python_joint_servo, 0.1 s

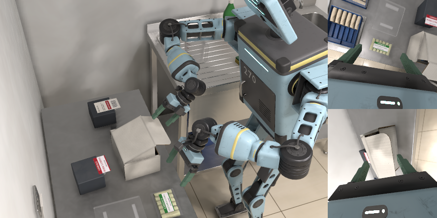R joints 102 26 -109 118 -144 85 16, 488 -91 168, 70 -7 -71, -71 2 -70, 79. L joints 100 46 -94 105 61 -72 66, 556 221 204, 49 1 -87, 2 -100 0, 110. Torso joints 499. Base. Camera 952 1049 1329, -29 -69 -67, -92 38 0
right.servo_j([1.774, 0.448, -1.904, 2.060, -2.508, 1.476, 0.272])
right.gripper.move(0.079)
left.servo_j([1.751, 0.797, -1.640, 1.839, 1.058, -1.257, 1.156])
left.gripper.move(0.110)
torso.move(0.499)
base.move(0.000, 0.000, 0.000)

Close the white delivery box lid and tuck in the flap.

right.servo_j([1.731, 0.427, -1.946, 2.007, -2.627, 1.469, 0.312])
left.servo_j([1.750, 0.794, -1.641, 1.840, 1.051, -1.258, 1.161])
